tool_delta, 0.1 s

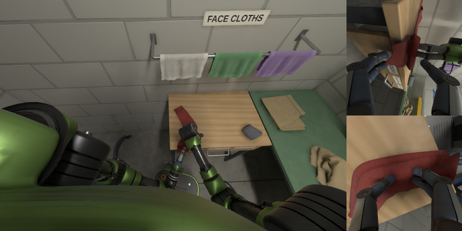R 108 818 308, 0 100 1, -47 0 -89, 35, tips 0 -27 146, 12 26 147, -12 25 147. L 66 829 199, 40 26 88, 11 -97 23, 69, tips 0 44 146, 12 -43 147, -12 -43 146. Base. Head 14 60. Camera 1638, 0 87 50, 100 0 0

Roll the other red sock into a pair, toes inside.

R501501502500500500501t500500500i500502501m500502500 L500500500500500500501t500500500i500500500m500500500 B500500500
